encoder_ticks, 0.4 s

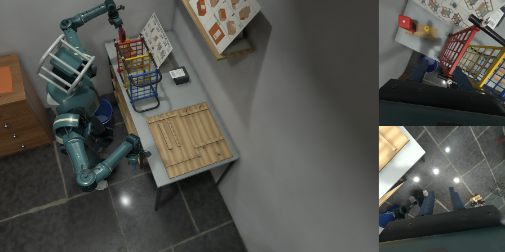R joints 116 70 -117 125 -95 94 -119, 367 -345 310, 3 -27 -96, -16 -95 26, 36. L joints 92 116 -74 94 94 -97 14, 229 647 388, 20 2 -98, 57 -81 10, 64. Torso joints 443. Base. Camera 425 -958 1854, 15 49 -86, 99 -6 14
3371,2844,715,3469,970,3122,699,36,3091,3368,1210,3115,3114,947,2207,64,443,0,0,2048

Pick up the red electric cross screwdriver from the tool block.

3371,2844,715,3469,970,3122,700,36,3039,3235,1171,2832,3072,1014,2053,64,443,0,0,2048
